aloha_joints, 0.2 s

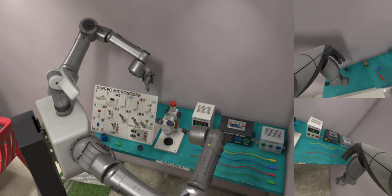R joints 40 82 -26 108 -104 69 -154, 584 -360 289, -1 1 -100, 99 17 -1, 69, tips 12 8 134, 26 94 136, 7 94 135, -11 44 71. L joints 112 65 -112 110 -110 76 -58, 615 267 279, 11 -4 -99, -64 -77 -5, 56, tips 13 -15 134, 26 -87 135, 6 -87 135, -11 -43 71. Torso joints 738. Base. Camera -55 -1056 1362, 34 70 -62, 87 -48 -7
[1.953, 1.141, -1.954, 1.927, -1.915, 1.329, -1.011, 0.54, 0.013, -0.015, 0.134, 0.026, -0.087, 0.135, 0.006, -0.087, 0.135, -0.011, -0.043, 0.071, 0.704, 1.434, -0.448, 1.894, -1.812, 1.203, -2.691, 0.67, 0.012, 0.008, 0.134, 0.026, 0.094, 0.136, 0.007, 0.094, 0.135, -0.011, 0.044, 0.071, 0.738, 0.000, 0.000, 0.000]

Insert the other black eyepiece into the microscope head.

[1.894, 1.118, -1.979, 1.868, -1.929, 1.351, -0.890, 0.54, 0.013, -0.015, 0.134, 0.026, -0.087, 0.135, 0.006, -0.087, 0.136, -0.011, -0.044, 0.070, 0.704, 1.433, -0.448, 1.893, -1.813, 1.203, -2.691, 0.67, 0.012, 0.009, 0.134, 0.026, 0.093, 0.136, 0.007, 0.094, 0.135, -0.011, 0.044, 0.071, 0.739, 0.000, 0.000, 0.000]
